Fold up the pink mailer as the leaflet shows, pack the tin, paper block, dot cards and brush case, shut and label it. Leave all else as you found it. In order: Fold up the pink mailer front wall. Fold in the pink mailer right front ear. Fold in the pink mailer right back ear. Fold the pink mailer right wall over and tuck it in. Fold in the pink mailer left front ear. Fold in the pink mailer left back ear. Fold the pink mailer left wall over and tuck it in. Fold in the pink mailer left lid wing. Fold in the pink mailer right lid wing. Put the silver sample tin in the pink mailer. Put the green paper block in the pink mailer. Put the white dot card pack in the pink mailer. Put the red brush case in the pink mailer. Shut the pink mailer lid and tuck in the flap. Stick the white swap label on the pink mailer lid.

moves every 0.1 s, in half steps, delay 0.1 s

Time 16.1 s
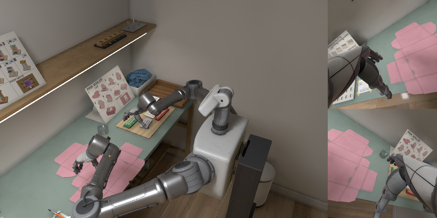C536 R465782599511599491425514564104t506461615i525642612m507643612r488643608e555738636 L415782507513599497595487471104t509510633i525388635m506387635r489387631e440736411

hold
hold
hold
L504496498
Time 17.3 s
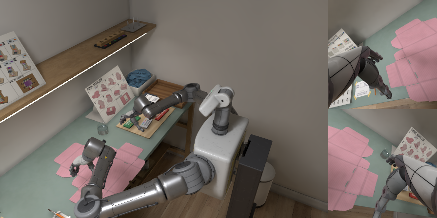C536 R457793604512599491425515564104t506465618i525637618m507637618r489637614e551743633 L407793511514599495595485472104t509510633i525388635m506387635r489387631e440742417

R455588526t501511506i500489508m500489508r500489508e473542474 L453588527503498501500
R467586519t501511504i500489507m500489507r500489508e477544474 L465586519
R477584512i500489507m500489507r500489507e481548472 L477586512
R483580507i500494503m500495503r500495503e486544473 L486582507
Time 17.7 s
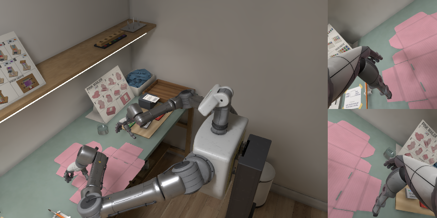C536 R447811610511599490425515564104t507478627i525623629m507623629r489624625e546751628 L396811517515599496595484472104t509510633i525388635m506387635r489387631e440750426

R489576506t500502500i500494503m500495503r500495503e487540475 L489576506
R493570504t500503501i500496502m500496502r500496502e490536476 L493572504
R498562501t500503502e491534478 L496562502
R500538500t500504503 L500538500
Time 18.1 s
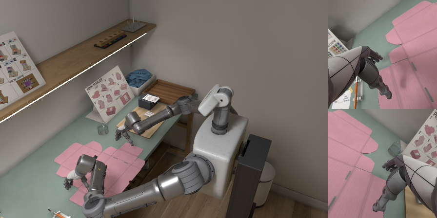C536 R443827611511599490425515564104t508484629i525615634m507615634r489616630e544759623 L393827519515599496595485472104t509510633i525388635m506387635r489387631e443758430

Rt500504502i501500500
Rt500507501i500496501m500498500
Rt500502501i500500501m500499500
R502498499m500501500
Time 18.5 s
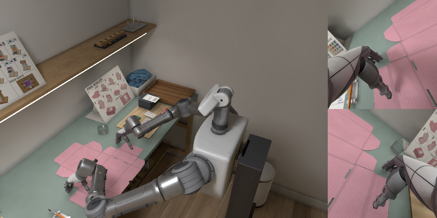C536 R443832611510599491425514564104t509490632i525612635m507613635r489614631e543762622 L393832519514599496595485472104t509510633i525388635m506387635r489387631e444761431

Rm500501500
hold
R504496498
hold
